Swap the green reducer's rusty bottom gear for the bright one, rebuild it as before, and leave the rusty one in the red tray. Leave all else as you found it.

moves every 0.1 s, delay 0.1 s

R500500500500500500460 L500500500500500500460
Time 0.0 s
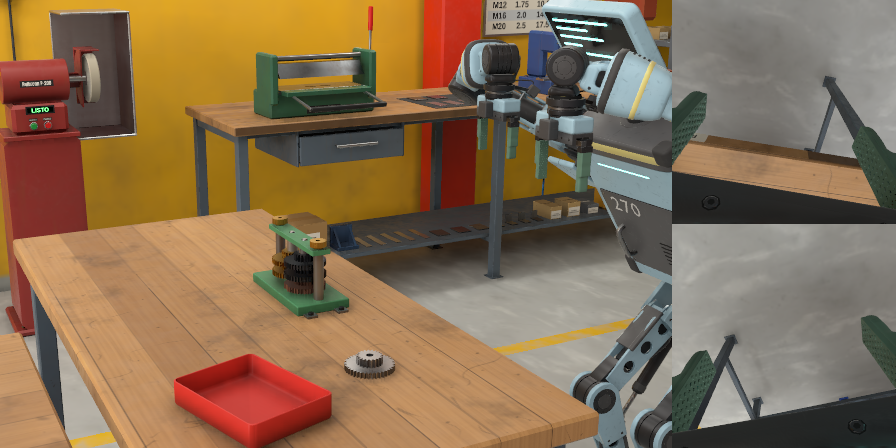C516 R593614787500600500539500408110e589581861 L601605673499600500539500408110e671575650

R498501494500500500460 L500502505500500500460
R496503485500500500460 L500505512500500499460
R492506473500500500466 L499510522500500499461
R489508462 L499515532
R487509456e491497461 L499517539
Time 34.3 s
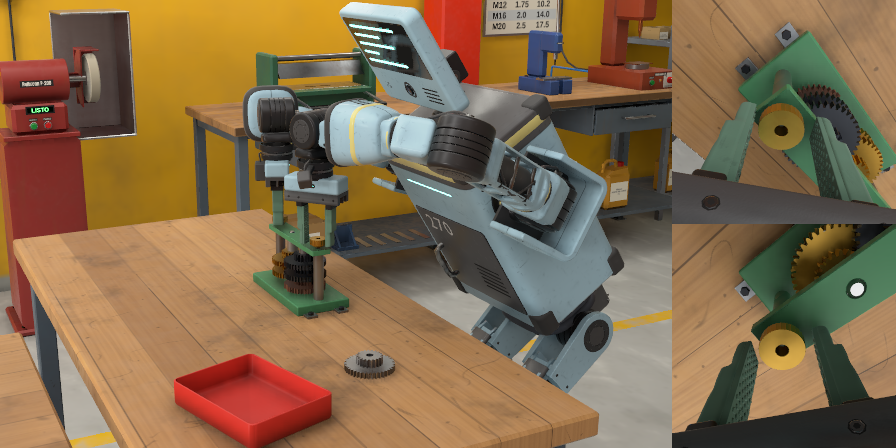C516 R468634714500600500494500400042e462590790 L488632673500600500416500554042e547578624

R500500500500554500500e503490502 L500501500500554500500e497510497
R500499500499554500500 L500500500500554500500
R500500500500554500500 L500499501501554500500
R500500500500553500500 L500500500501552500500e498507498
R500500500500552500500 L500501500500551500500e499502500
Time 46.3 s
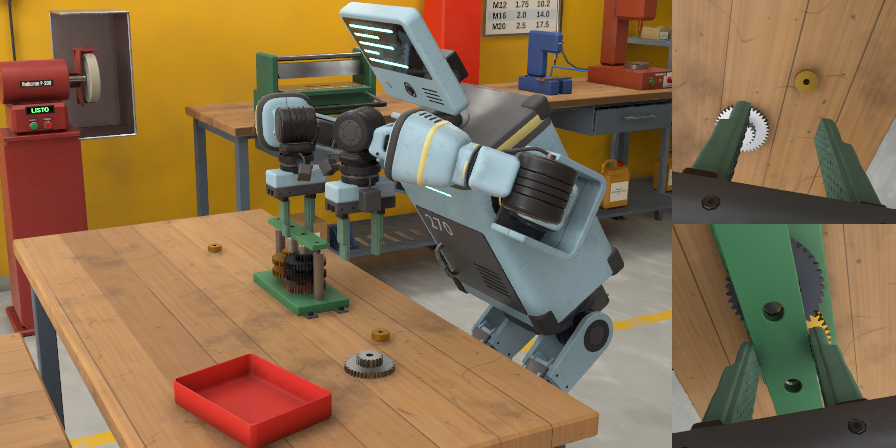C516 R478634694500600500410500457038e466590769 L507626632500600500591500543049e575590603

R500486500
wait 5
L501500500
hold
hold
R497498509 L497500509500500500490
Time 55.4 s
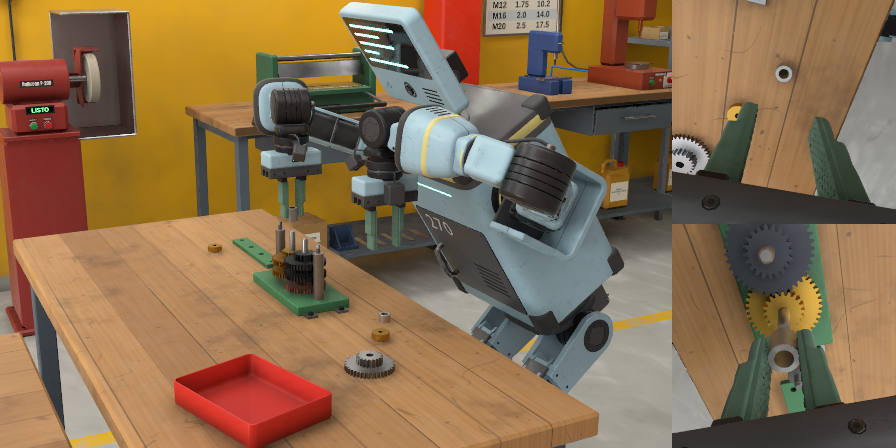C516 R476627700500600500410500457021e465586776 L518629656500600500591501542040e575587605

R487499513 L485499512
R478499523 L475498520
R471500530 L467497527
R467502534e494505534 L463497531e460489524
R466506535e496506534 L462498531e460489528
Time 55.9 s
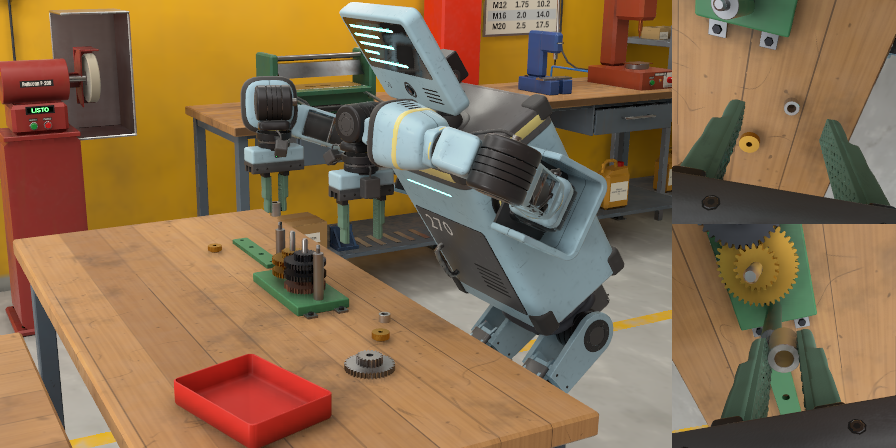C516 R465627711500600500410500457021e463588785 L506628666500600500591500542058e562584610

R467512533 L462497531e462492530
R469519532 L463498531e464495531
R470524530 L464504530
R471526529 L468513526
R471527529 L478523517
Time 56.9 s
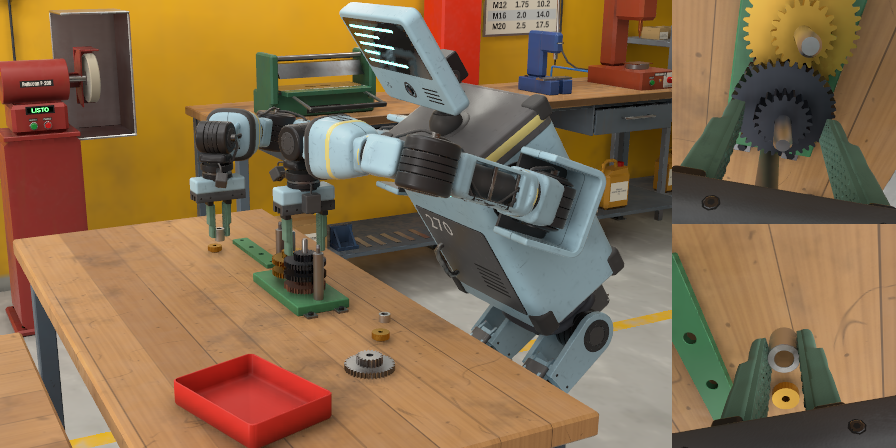C516 R433652745500600500410500457021e462604815 L482642687500600500591500542058e535587631

R492524508 L500504499500500500460
R497520503 L500501499500500500460
R500515501 L500500500500500500462
R500509500
hold
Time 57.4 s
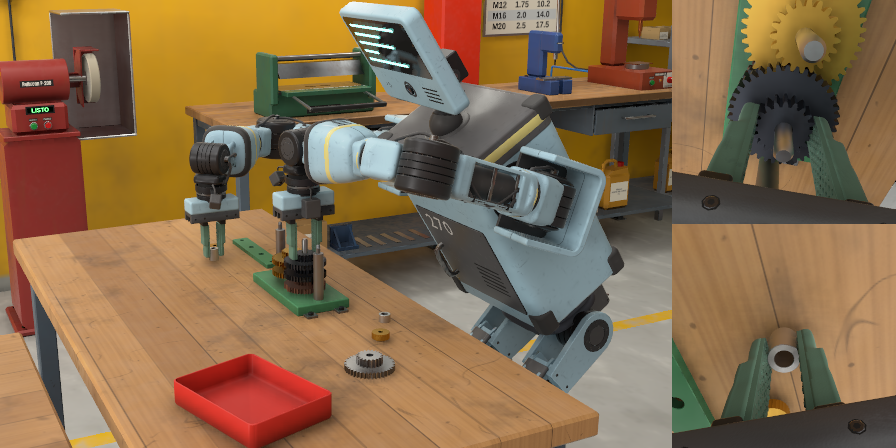C516 R431663748500600500410500456021e462609818 L481643687500600500591500542038e534588631

R500501500500500500519 L500499500
L500493500
L500485500
L500474500e504487503
R500499500 L500467500e505483505
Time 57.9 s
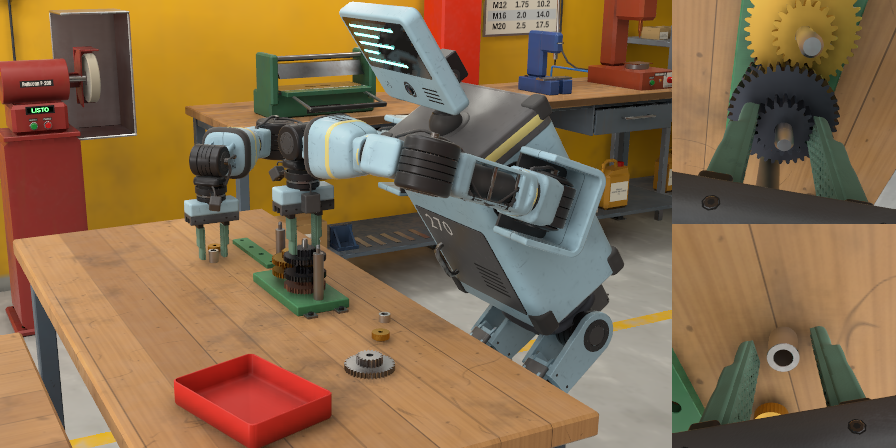C516 R430664748500600500410500456040e462609818 L481639687500600500591500542038e535587631

R500491500 L500467500e504485505
R501482500 L500473500e503488504
R501473500 L500481500e502492503
R500469500 L500488500e502494502
R500475500 L500493500
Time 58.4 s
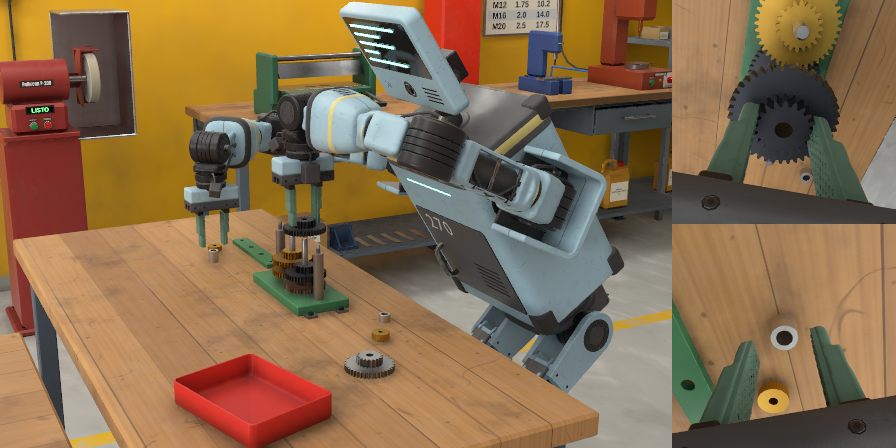C516 R431656748500600500410500456040e462606818 L481626687500600500591500542038e536580633

R500484500
R501493500
hold
R500500500
hold
R501499499500500500518 L501499499
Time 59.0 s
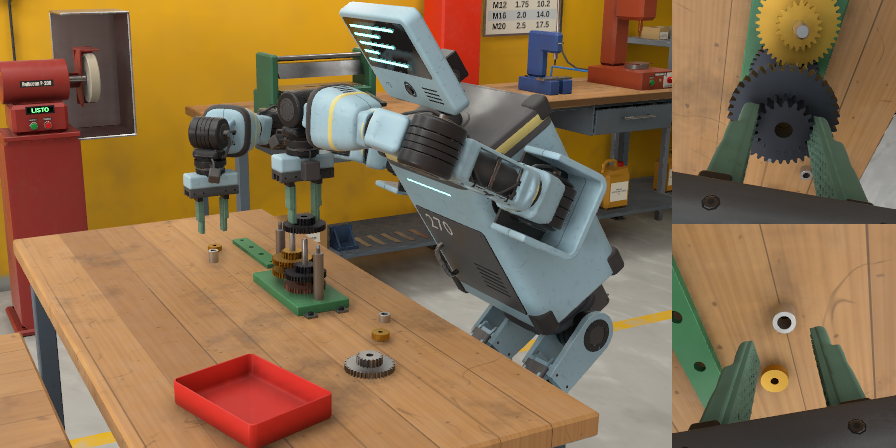C516 R430649748500600500410500457040e463603817 L481625687500600500591500542038e537579634

R506495494 L501499492
R513490487 L501499481
R521484479 L502498468
R527480472 L503499459
R531476468 L503500454
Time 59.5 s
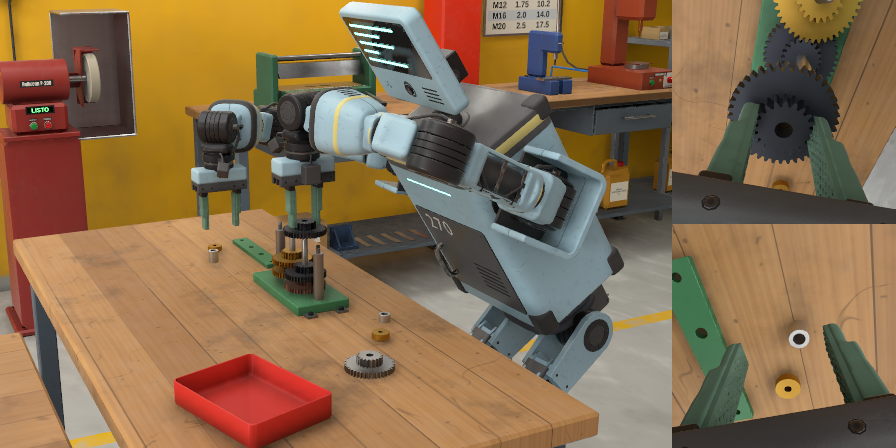C516 R437643741500600500410500457058e462601814 L482625677500600500591500542038e540580629

R532476468e500481475 L503503453
R532476468 L503512455500500500500e519510479
R532477468 L503522460e517513481
R533481466 L502530465e514516483
R534486465 L502535470
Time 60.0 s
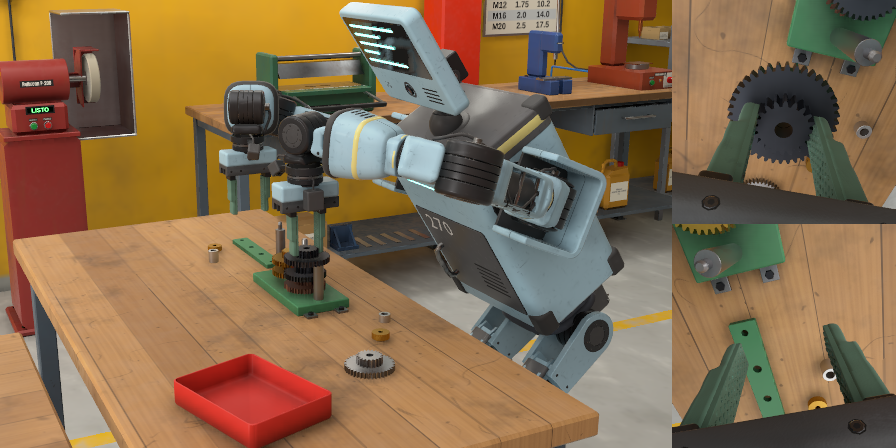C516 R454631723499600500410499457058e462592800 L483633652500600500591500542038e550586617

R535491464 L502536473
R535499465 L502536476
R532510467 L501533481
R527521472 L501530488
R517530483 L501524494
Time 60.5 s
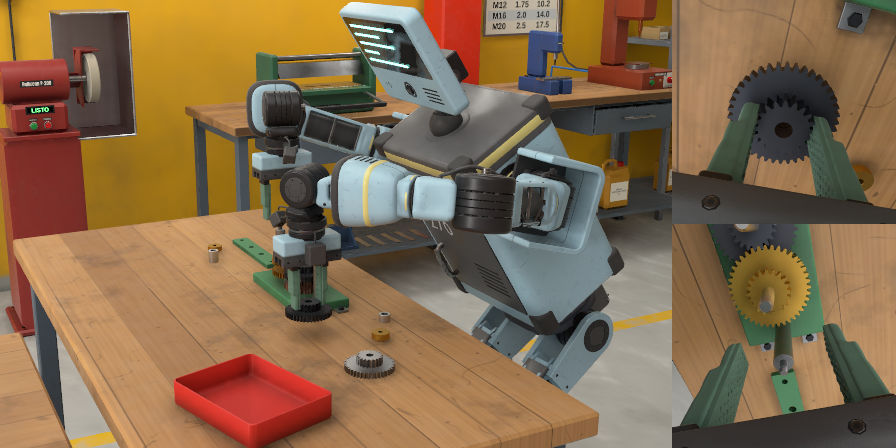C516 R472630703499600500410500457058e464588781 L484653639500600500591500542038e555597610

R507533493 L500519498
R502530499 L500512500
R500524500 L500507501e500500500
R500516500 L501502500
R500510500
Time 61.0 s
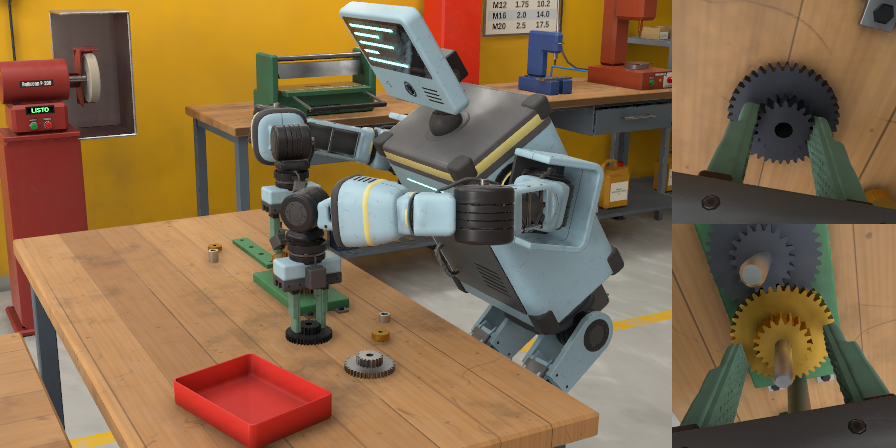C516 R476646700500600500410500457058e463595776 L484661638500600500591500542038e555602609

hold
hold
R500500501500500500460 L500502500500500500520
R500500501500500500460
R500500500500500500460
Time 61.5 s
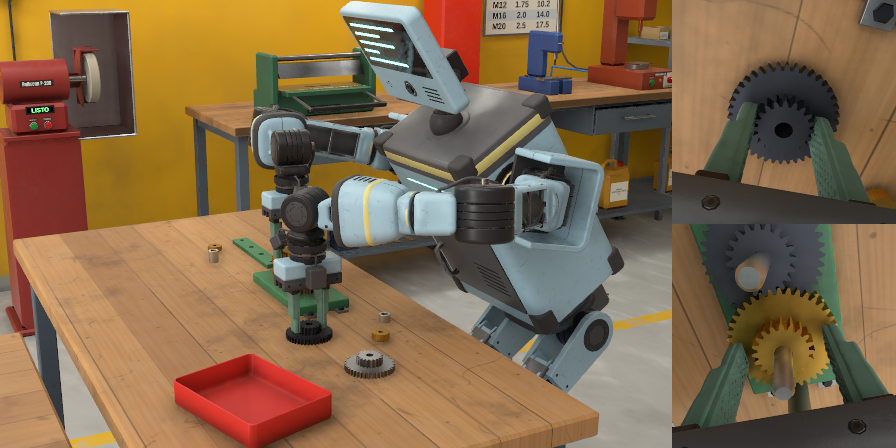C516 R476648700500600500410500457057e462596776 L484661638500600500591500542040e555602609

R500500499500500500460
R500500499500500500490
R500500500500500500490
R500500500500500500490 L500498500
L500491500
R500498500 L500482500
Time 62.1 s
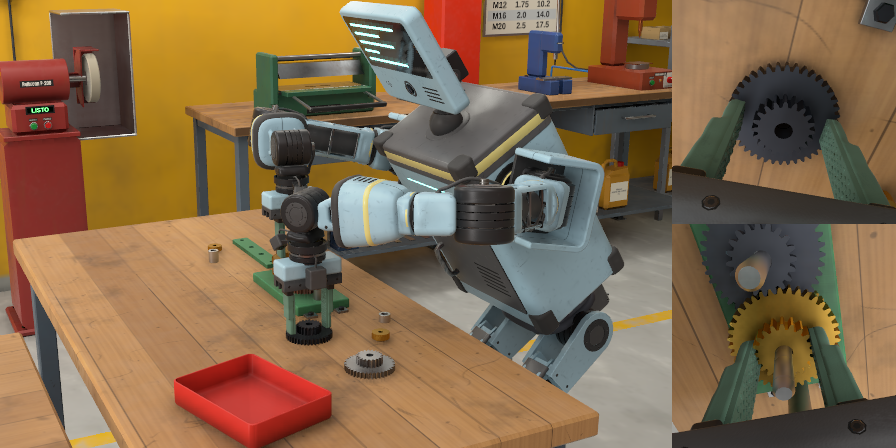C516 R476648700500600500410500457038e462596776 L484661638500600500591500542058e555602609

R500492500 L500470500
R500482500 L500460500
R500470499 L500454500
R500461500 L500453500e500477507
R500462500e507479499 L500457500
